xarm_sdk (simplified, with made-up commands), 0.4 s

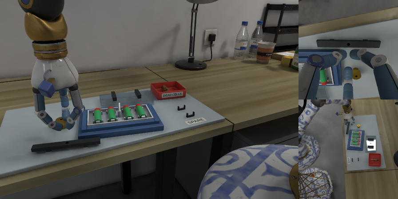R 533 175 80, 1 0 -100, 84 55 0, 21, tips 0 -12 147, 10 6 147, -28 16 147. Base. Camera 92 300 326, 69 -59 -41, -64 -76 1
arm.set_servo_cartesian([533.1, 174.9, 80.0, 179.9, 0.4, 123.4])
arm.set_gripper_position(127)
arm.move_thumb(0.0, -11.6, 146.6)
arm.move_index(10.3, 5.8, 146.9)
arm.move_middle(-28.1, 16.0, 146.5)
base.move(0.0, 0.0, 0.0)

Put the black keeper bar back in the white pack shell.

arm.set_servo_cartesian([523.5, 180.2, 62.7, 179.9, 0.4, 122.9])
arm.set_gripper_position(126)
arm.move_thumb(0.0, -11.5, 146.6)
arm.move_index(9.9, 5.7, 146.9)
arm.move_middle(-28.2, 16.1, 146.5)
base.move(0.1, 0.0, 0.0)
